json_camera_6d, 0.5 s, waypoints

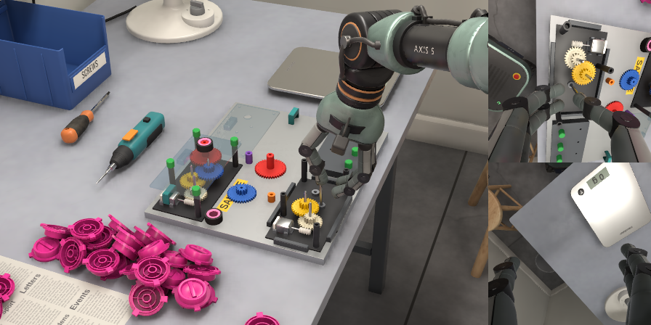R 235 -403 1418, 4 81 59, -83 35 -43, 126, tips 0 -75 146, 12 74 147, -12 74 147. L 124 24 1092, -16 75 64, -92 -35 18, 10, tips 0 13 144, 12 -14 147, -12 -14 146. Base. Camera 735, -4 -81 -59
{"right": {"position": [0.235, -0.403, 1.418], "rotation": [0.550, 0.473, -0.688, -0.834, 0.351, -0.426], "gripper": 0.126, "thumb": [0.000, -0.075, 0.146], "index": [0.012, 0.074, 0.147], "middle": [-0.012, 0.074, 0.147]}, "left": {"position": [0.124, 0.024, 1.092], "rotation": [-0.357, 0.562, -0.746, -0.920, -0.348, 0.178], "gripper": 0.010, "thumb": [0.000, 0.013, 0.144], "index": [0.012, -0.014, 0.147], "middle": [-0.012, -0.014, 0.146]}, "base": [0.000, 0.000, 0.000]}

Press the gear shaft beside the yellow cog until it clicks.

{"right": {"position": [0.233, -0.403, 1.419], "rotation": [0.550, 0.472, -0.689, -0.834, 0.352, -0.425], "gripper": 0.126, "thumb": [0.000, -0.075, 0.146], "index": [0.012, 0.074, 0.147], "middle": [-0.012, 0.074, 0.147]}, "left": {"position": [0.123, 0.011, 1.076], "rotation": [-0.222, 0.585, -0.780, -0.966, -0.239, 0.096], "gripper": 0.022, "thumb": [0.000, 0.021, 0.147], "index": [0.012, -0.017, 0.147], "middle": [-0.012, -0.017, 0.146]}, "base": [0.000, 0.000, 0.000]}
